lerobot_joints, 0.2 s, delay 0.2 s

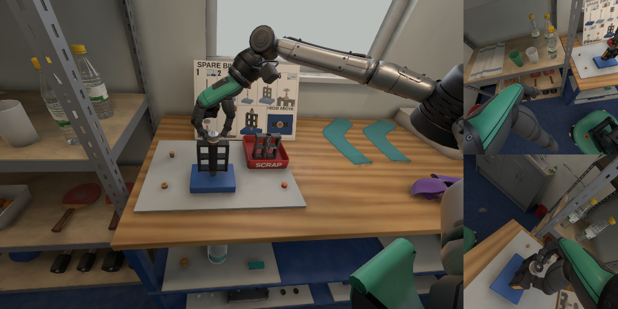R joints 118 62 -103 95 123 -66 -43, 518 -211 1029, 0 -1 -100, 33 94 -1, 31, tips 15 23 124, 24 70 125, 6 69 125, -10 40 66, -21 39 59. L joints 92 71 -34 96 103 -115 32, 401 345 1209, -31 -28 -91, -95 13 29, 96, tips 15 12 123, 21 -106 124, 4 -106 125, -13 -107 122, -28 -104 102. Torso joints 229. Base. Head -28 32. Camera 142 -43 1291, 67 -40 -63, -47 -88 7
{"right_j1.pos": 118.1, "right_j2.pos": 61.7, "right_j3.pos": -102.5, "right_j4.pos": 94.9, "right_j5.pos": 123.5, "right_j6.pos": -66.0, "right_j7.pos": -42.6, "right_grip.pos": 33, "right_thumb_x.pos": 15.1, "right_thumb_y.pos": 23.3, "right_thumb_z.pos": 124.1, "right_index_x.pos": 23.8, "right_index_y.pos": 70.2, "right_index_z.pos": 124.9, "right_middle_x.pos": 5.7, "right_middle_y.pos": 69.4, "right_middle_z.pos": 125.1, "right_ring_x.pos": -9.6, "right_ring_y.pos": 40.2, "right_ring_z.pos": 65.8, "right_little_x.pos": -21.1, "right_little_y.pos": 38.6, "right_little_z.pos": 59.2, "left_j1.pos": 92.2, "left_j2.pos": 71.5, "left_j3.pos": -34.3, "left_j4.pos": 96.1, "left_j5.pos": 102.9, "left_j6.pos": -114.5, "left_j7.pos": 32.0, "left_grip.pos": 100, "left_thumb_x.pos": 15.0, "left_thumb_y.pos": 12.0, "left_thumb_z.pos": 123.1, "left_index_x.pos": 21.1, "left_index_y.pos": -105.7, "left_index_z.pos": 124.2, "left_middle_x.pos": 4.0, "left_middle_y.pos": -106.2, "left_middle_z.pos": 125.3, "left_ring_x.pos": -12.5, "left_ring_y.pos": -106.9, "left_ring_z.pos": 121.5, "left_little_x.pos": -28.1, "left_little_y.pos": -104.4, "left_little_z.pos": 102.2, "t1.pos": 228.7, "forward.pos": 0.0, "left.pos": 0.0, "turn_left.pos": 0.0, "pan.pos": -28.1, "tilt.pos": 31.6}

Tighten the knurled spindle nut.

{"right_j1.pos": 110.6, "right_j2.pos": 43.2, "right_j3.pos": -96.4, "right_j4.pos": 68.4, "right_j5.pos": 135.0, "right_j6.pos": -98.8, "right_j7.pos": -92.9, "right_grip.pos": 33, "right_thumb_x.pos": 14.8, "right_thumb_y.pos": 23.0, "right_thumb_z.pos": 123.9, "right_index_x.pos": 23.8, "right_index_y.pos": 70.2, "right_index_z.pos": 124.9, "right_middle_x.pos": 5.7, "right_middle_y.pos": 69.0, "right_middle_z.pos": 125.1, "right_ring_x.pos": -9.6, "right_ring_y.pos": 40.2, "right_ring_z.pos": 65.8, "right_little_x.pos": -21.0, "right_little_y.pos": 38.7, "right_little_z.pos": 58.8, "left_j1.pos": 92.6, "left_j2.pos": 71.3, "left_j3.pos": -34.2, "left_j4.pos": 95.9, "left_j5.pos": 102.9, "left_j6.pos": -114.9, "left_j7.pos": 32.1, "left_grip.pos": 100, "left_thumb_x.pos": 15.0, "left_thumb_y.pos": 12.0, "left_thumb_z.pos": 123.1, "left_index_x.pos": 21.1, "left_index_y.pos": -105.7, "left_index_z.pos": 124.2, "left_middle_x.pos": 4.0, "left_middle_y.pos": -106.2, "left_middle_z.pos": 125.3, "left_ring_x.pos": -12.6, "left_ring_y.pos": -106.9, "left_ring_z.pos": 121.5, "left_little_x.pos": -28.2, "left_little_y.pos": -104.4, "left_little_z.pos": 102.2, "t1.pos": 226.9, "forward.pos": 0.1, "left.pos": 0.0, "turn_left.pos": 0.0, "pan.pos": -28.1, "tilt.pos": 31.6}
